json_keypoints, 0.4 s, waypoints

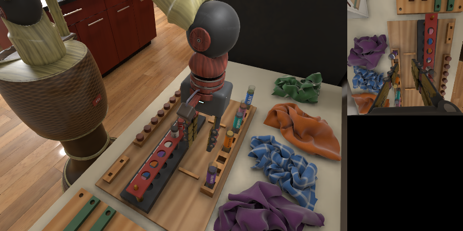R 709 -221 185, -1 0 -100, -98 21 1, 39. Camera 759 -543 595, -25 67 -70, 95 31 -4
{"arm": {"points": [710.6, -220.9, 305.4, 737.6, -227.0, 185.0, 680.1, -214.9, 185.9]}}

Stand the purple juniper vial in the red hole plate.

{"arm": {"points": [750.4, -251.8, 289.3, 778.3, -258.5, 169.2, 720.7, -246.4, 169.5]}}
